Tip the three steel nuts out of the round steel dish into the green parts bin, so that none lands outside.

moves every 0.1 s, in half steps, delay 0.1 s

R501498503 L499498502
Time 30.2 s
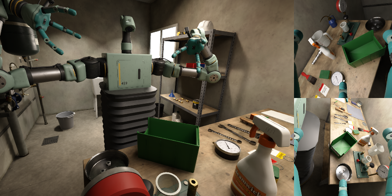C518 R428480387589543513513503401142t500418647i571541647m429541647e367521365 L554497409467548419407498536142t500582647i571459647m429459647e612525473

Rt500498499i502501499m498501499
Rt500490495i509505495m491505495
Rt500481488i517510489m483510489
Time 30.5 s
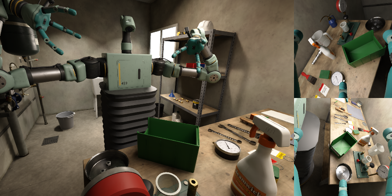C518 R429480387589543513513503401142t500415645i573542645m427542645e368522365 L554498409467548419407498536142t500582647i571459647m429459647e612525473

R498498504t500477483i521512484m479512484 L500498504
Rt500482485i517510486m483510486
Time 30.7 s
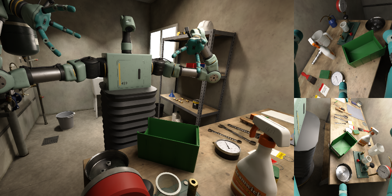C518 R429480387589543513513503401142t500400635i586549637m414549637e368522365 L554498409467548419407497536142t500582647i571459647m429459647e612525473

Rt500491491
Rt500497497
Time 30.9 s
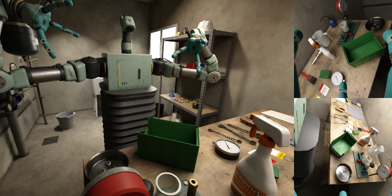C518 R428480387589543513513503401142t500391627i594554630m406554630e367522365 L554497410467548419407497536142t500582647i571459647m429459647e612525473

hold
Rt500501500i499500500m501500500
R509510495500502504500t500505504i495497503m505497503
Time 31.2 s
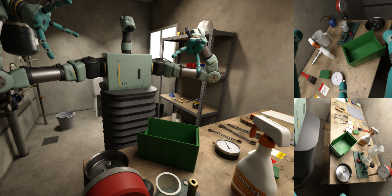C518 R428480387589543513513503401142t500391627i595555629m405555629e367522365 L554498410467548419407498536142t500582647i571459647m429459647e612525473

R521528483501504513500
R537554466500508524500t500501501i500499500m500499500
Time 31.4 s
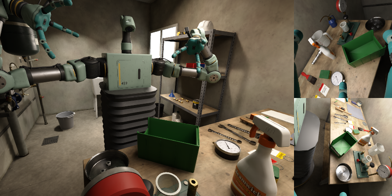C518 R429481386589545512512503401142t500395630i590552633m410552633e367522365 L554498410467548419407498536142t500582647i571459647m429459647e612525473

R550574452501510533500t500508506i491494507m509494507
R558588443503512538500t500503503i499499501m501499501
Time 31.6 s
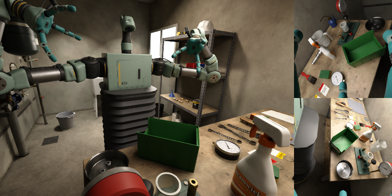C518 R433487383585552510509504401142t500396631i589551633m411551633e367523366 L554498410467548419407498536142t500582647i571459647m429459647e612525473

R562596438504512541500t500507504i489494507m511494507e503502499
R564600434503514543500t500499499i502502497m498502497e516498488
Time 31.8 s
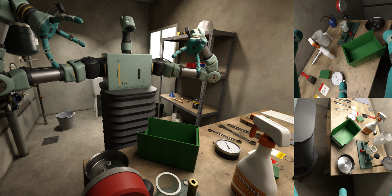C518 R438495377579561508505506400142t500400634i585549636m415549636e366523366 L554498410467548419407497536142t500582647i571459647m429459647e612525473

R566600435502514545500i503502497m497502497
R566602435500514544500
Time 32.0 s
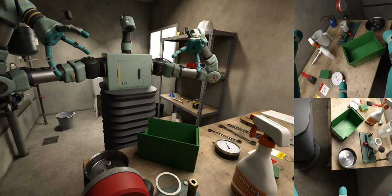C518 R443503372571570506501507400142t500399633i586550635m414550635e368523365 L554498410467548419407498536142t500582647i571459647m429459647e612525473

R566602435500514544500
R566602435500514544500
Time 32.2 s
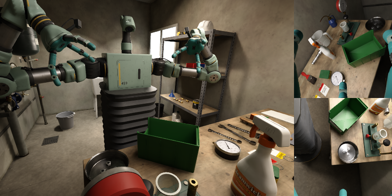C518 R448512366562578504496508400142t500398633i587550634m413550634e371522362 L554498409467548419407497536142t500582647i571459647m429459647e612525473

R567602433502514545500
R566604435502514545500
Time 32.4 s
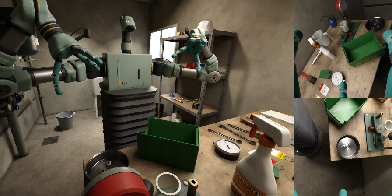C518 R453520361552585502492508401142t500398633i587550634m413550634e375521359 L554498410467548419407498536142t500582647i571459647m429459647e612525473

R565606437502514545500
R560612443501514542500e579506461
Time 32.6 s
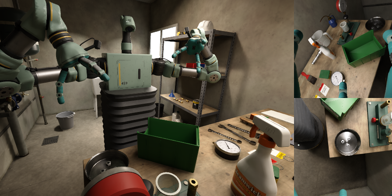C518 R458529355541591501487507401142t500398633i587550634m413550634e381521356 L554498410467548419407497536142t500582647i571459647m429459647e612525473

R552618451501514542500e574516465
R545624459502514540500e572524471
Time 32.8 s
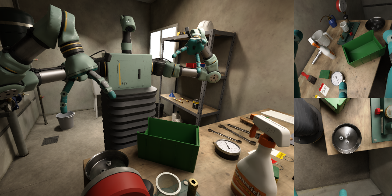C518 R463538351530595500482506402142t500398633i587550634m413550634e387521353 L554498410467548419407497536142t500582647i571459647m429459647e612525473

R538630464500512539500e568528475
R530632472501512538500e564526480
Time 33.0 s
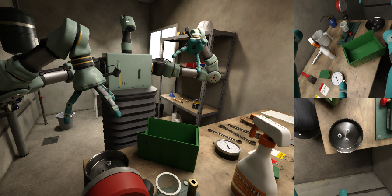C518 R466549348519598500478505402142t500398633i587550634m413550634e392523351 L554498410467548419407497536142t500582647i571459647m429459647e612525473

R526634476501510533500e555530485
R519628482499508526500
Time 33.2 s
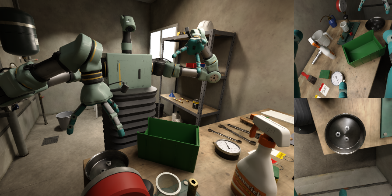C518 R468560346509600500475502403142t500398633i587550634m413550634e397526350 L554498410467548419407497536142t500582647i571459647m429459647e612525473

R513620486500506520500
R508604492
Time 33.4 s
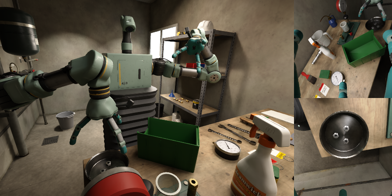C518 R469570344503600500473501404142t500398633i587550634m413550634e400529349 L554498410467548419407497536142t500582647i571459647m429459647e612525473

R503584497
R499558502
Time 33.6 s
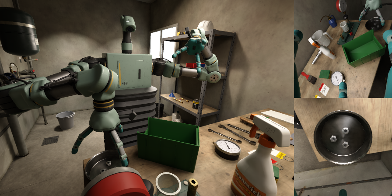C518 R470578344500600500472500404142t500398633i587550634m413550634e401532349 L554498410467548419407497536142t500582647i571459647m429459647e612525473

hold
R497512501
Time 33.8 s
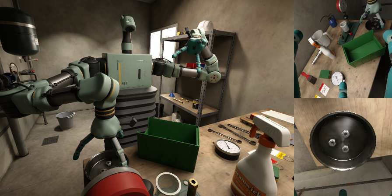C518 R470582344500600500472500404142t500398633i587550634m413550634e401535350 L554498410467548419407497536142t500582647i571459647m429459647e612525473

hold
hold
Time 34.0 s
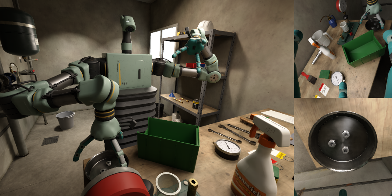C518 R470582343500600500472500404142t500398633i587550634m413550634e401535350 L554498410467548419407497536142t500582647i571459647m429459647e612525473

hold
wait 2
R497494503
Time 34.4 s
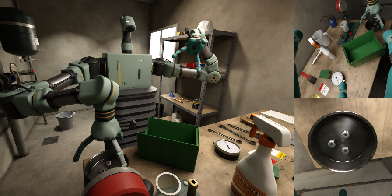C518 R470582343500600500472500404142t500398633i587550634m413550634e401535350 L554498410467548419407497536142t500582647i571459647m429459647e612525473

hold
R497494503
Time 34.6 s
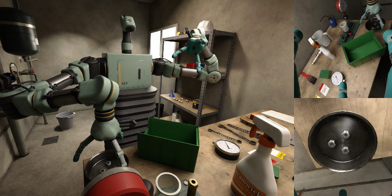C518 R470582344500600500472500404142t500398633i587550634m413550634e400535350 L554498410467548419407497536142t500582647i571459647m429459647e612525473

hold
hold
R496516500t500504503i495497504m505497504
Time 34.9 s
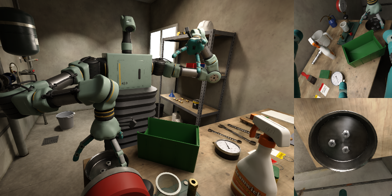C518 R470582344500600500472500404142t500398633i587550634m413550634e400535350 L554498410467548419407497536142t500582647i571459647m429459647e612525473

R493536497
R493550497t500504504
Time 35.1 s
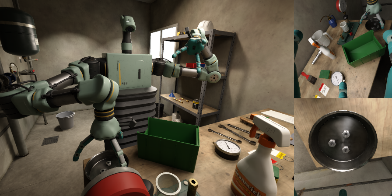C518 R470583343500600500472500404142t500400634i585549636m415549636e400536350 L554498410467548419407497536142t500582647i571459647m429459647e612525473

R495552498t500503502i496498503m504498503
R496546498t500503503i497498503m503498503e505534509
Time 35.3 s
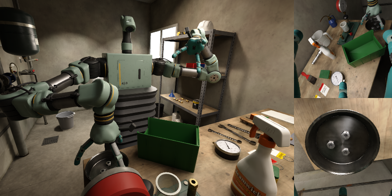C518 R469587343500600500472500404142t500402636i583548638m417548638e399538351 L554498410467548419407497536142t500582647i571459647m429459647e612525473

R497536501t500504503i497498503m503498503
R499522502i497498503m503498503
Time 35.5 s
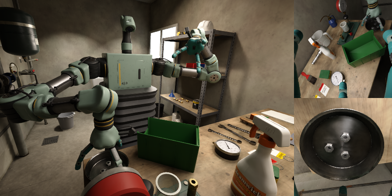C518 R469591343500600500472500404142t500404638i581547639m419547639e399541352 L554498410467548419407497536142t500582647i571459647m429459647e612525473

Rt500505503i496498503m504498503
Rt500504503i495497503m505497503
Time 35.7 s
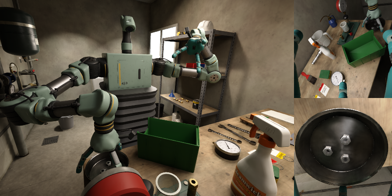C518 R469593343500600500472500404142t500407640i579546641m421546641e399542352 L554498410467548419407497536142t500582647i571459647m429459647e612525473

Rt500504502i495497503m505497503
Rt500503502i496498503m504498503
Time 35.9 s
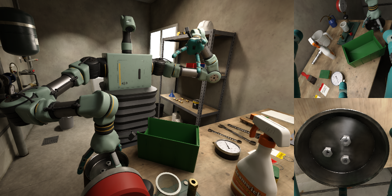C518 R469593343500600500472500404142t500410642i576544643m424544643e399542352 L554498410467548419407497536142t500582647i571459647m429459647e612525473

Rt500504502i497498502m503498502
Rt500503502i496498502m504498502
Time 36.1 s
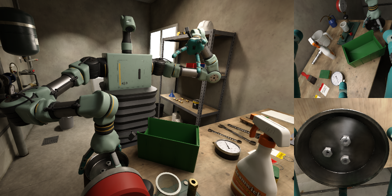C518 R469593343500600500472500404142t500412643i574543645m426543645e399542352 L554498410467548419407497536142t500582647i571459647m429459647e612525473

Rt500503503i495498502m505498502
Rt500504502i497498501m503498501
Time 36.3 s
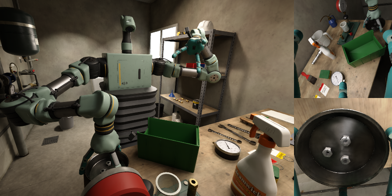C518 R469593343500600500472500404142t500414644i572541646m428542646e399542352 L554498410467548419407497536142t500582647i571459647m429459647e612525473

Rt500505502i494497501m506497501
Rt500507502i491495503m509495503
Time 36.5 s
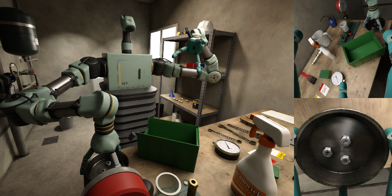C518 R469593343500600500472500404142t500417646i568540646m432540646e399542352 L554498410467548419407497536142t500582647i571459647m429459647e612525473

R497498501t500520505i473484506m527484506
Rt500534507i456474504m545474504
Rt500538506i450470501m550470501
hold
Rm547471501
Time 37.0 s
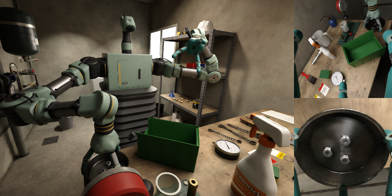C518 R469593343500600500472501404138t500419646i565538647m435538647e399542352 L554498410467548419407497536142t500582647i571459647m429459647e612525473

Ri453472501
hold
R499488502
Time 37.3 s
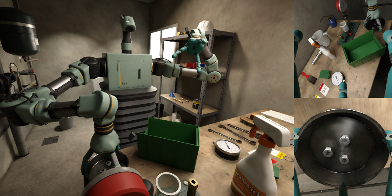C518 R469593343500600501472501404139t500419646i565538647m435539647e399542352 L554498410467548419407497536142t500582647i571459647m429459647e612525473

R499468502
R499440502
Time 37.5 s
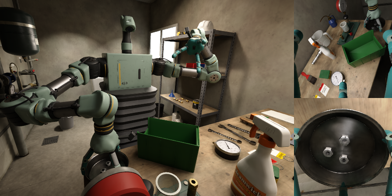C518 R469592343500600501472501404139t500419646i565538647m435538647e399541352 L554498410467548419407497536142t500582647i571459647m429459647e612525473

R499410502498500499500i453470501m546470501
R502388505495494496500
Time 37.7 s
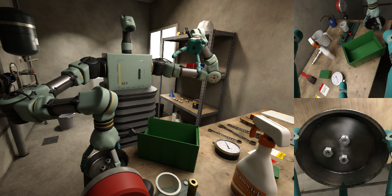C518 R469587343500600500472500404139t500419646i565538647m435538647e399538351 L554498409467548419407497536142t500582647i571459647m429459647e612525473

R506372507491488491500e502434486
R514366513485482485500
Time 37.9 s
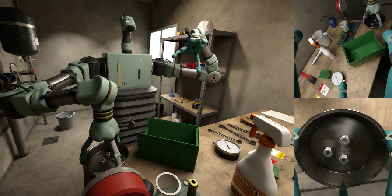C518 R469577343502600498475499403139t500419646i565538647m435538647e399532350 L554498410467548419407497536142t500582647i571459647m429459647e612525473

R524370515481476478500
R540388522479472473500
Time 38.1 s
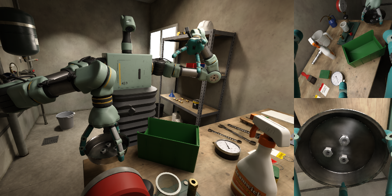C518 R471567344508600494480495402139t500419646i565538647m435538647e399527349 L554498410467548419407497536142t500582647i571459647m429459647e612525473

R564410528481468470500
R588434534482468466500i454470501m545469501
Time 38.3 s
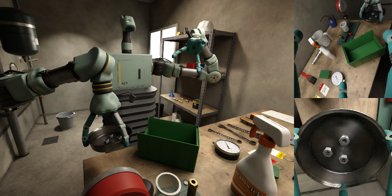C518 R475559345516598489488491401139t500419646i565538647m435538647e400525349 L554498410467548419407497536142t500582647i571459647m429459647e612525473

R607454539485470465500e560528487
R619468542488472464500
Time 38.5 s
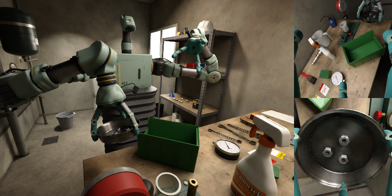C518 R484555348526596487496487401139t500418646i565538647m435538647e404525348 L554498410467548419407497536142t500582647i571459647m429459647e612525473

R625476544488472462500
R627476545488470462500
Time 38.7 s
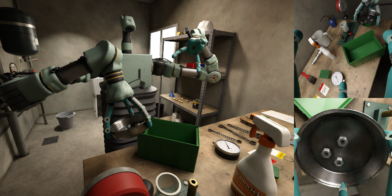C518 R494553351537592486502484401139t500418646i565538647m435537647e411529347 L554498410467548419407497536142t500582647i571459647m429459647e612525473

R627476545487470461500i455469501e581550501
R627476545487470461500e585552505
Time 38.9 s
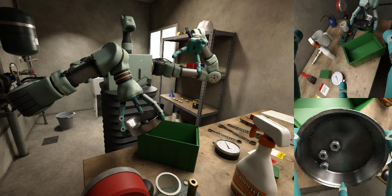C518 R505551355547587487508481402139t500418646i565538647m435537647e417532347 L554498410467548419407497536142t500582647i571459647m429459647e612525473

R627478545487472461500e586554509
R625478544488472464500e586554514
